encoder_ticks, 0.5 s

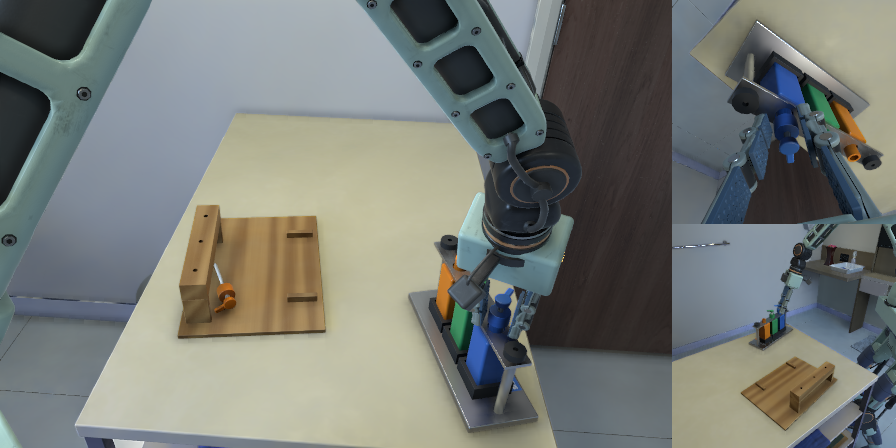R joints 2 32 -13 108 39 29 -63, 578 -68 142, 32 12 -94, -31 95 1, 32. Torso joints 382. Base. Camera 84 -286 623, 58 58 -57, 72 -70 2
2068,2407,1896,3282,2489,2375,1334,32,382,0,0,2048

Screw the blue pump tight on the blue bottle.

2058,2396,1883,3282,2474,2390,1349,35,382,0,0,2048
